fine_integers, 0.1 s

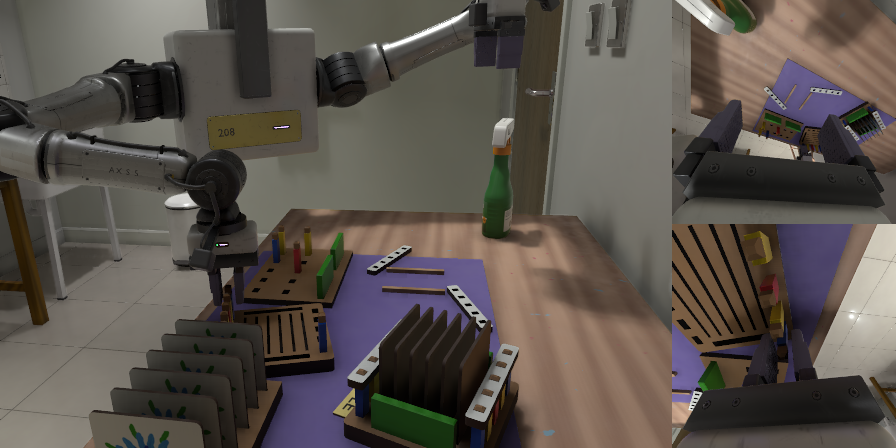R 499 -174 68, 0 0 -100, -29 -96 0, 21. L 450 340 379, 0 0 -100, 95 -31 0, 94. Base. Camera 1218 -311 413, -87 38 -32, 41 91 -3
49908,-17415,6847,31042,-4539,-28,2060,44988,33967,37863,-25420,-18447,-48,9400,0,0,0

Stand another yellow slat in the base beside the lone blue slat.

49852,-17374,8678,31031,-4607,-30,2060,44993,33973,37821,-25418,-18447,-46,9400,-13,8,-1
